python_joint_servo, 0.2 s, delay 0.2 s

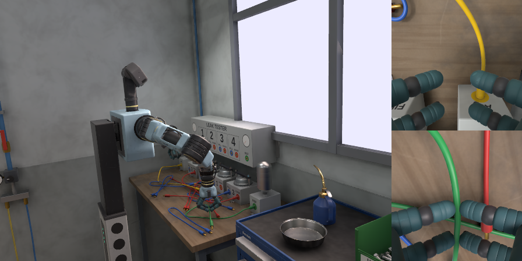R joints 62 73 -105 124 57 -62 82, 309 -274 28, -1 0 -100, 93 -36 -1, 3, tips 19 -9 110, 19 10 110, -19 10 111, -19 -10 111. L joints 53 76 -71 85 83 -73 -81, 442 478 102, 0 0 -100, 0 100 0, 23, tips 19 19 109, 19 -20 109, -19 -20 109, -19 20 109. Torso joints 825. Base. Camera -317 -1503 674, 42 89 -17, 89 -44 -7
right.servo_j([1.086, 1.272, -1.837, 2.161, 0.996, -1.080, 1.423])
right.gripper.move(0.003)
right.move_thumb(0.019, -0.009, 0.110)
right.move_index(0.019, 0.010, 0.110)
right.move_middle(-0.019, 0.010, 0.111)
right.move_ring(-0.019, -0.010, 0.111)
left.servo_j([0.929, 1.328, -1.232, 1.490, 1.447, -1.269, -1.421])
left.gripper.move(0.023)
left.move_thumb(0.019, 0.019, 0.109)
left.move_index(0.019, -0.020, 0.109)
left.move_middle(-0.019, -0.020, 0.109)
left.move_ring(-0.019, 0.020, 0.109)
torso.move(0.825)
base.move(0.000, 0.000, 0.000)

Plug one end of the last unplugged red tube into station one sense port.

right.servo_j([1.013, 1.284, -1.852, 2.092, 0.951, -0.988, 1.533])
right.gripper.move(0.000)
right.move_thumb(0.019, -0.002, 0.106)
right.move_index(0.019, 0.000, 0.104)
right.move_middle(-0.019, 0.000, 0.103)
right.move_ring(-0.019, 0.000, 0.104)
left.servo_j([0.929, 1.328, -1.232, 1.489, 1.446, -1.269, -1.421])
